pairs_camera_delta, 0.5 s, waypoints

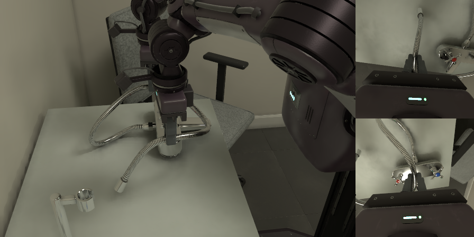R -65 -88 918, 0 82 57, -1 -57 82, 12. L -16 37 739, 1 82 57, -18 -56 81, 12. Camera 624, 0 -82 -57

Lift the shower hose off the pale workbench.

R: position x=+7 y=-56 z=+98 rotation rx=+0.4 ry=+2.8 rz=+1.9 grip=-12 | L: position x=-6 y=-29 z=+60 rotation rx=+0.2 ry=-4.0 rz=-2.1 grip=-12
